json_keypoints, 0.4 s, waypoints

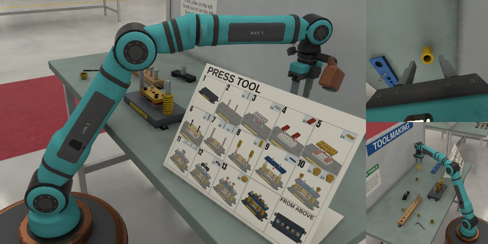R 634 -650 965, 0 0 -100, 92 -39 0, 58. Base. Camera -460 -871 1418, 74 47 -48, 54 -84 3
{"arm": {"points": [634.3, -649.6, 1085.5, 598.3, -634.7, 965.5, 669.9, -664.7, 965.4]}, "base": [0.0, 0.0, 0.000]}

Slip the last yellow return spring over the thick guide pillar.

{"arm": {"points": [634.1, -649.5, 1046.3, 598.2, -634.8, 926.3, 669.9, -664.8, 926.3]}, "base": [-0.2, -0.1, 0.000]}
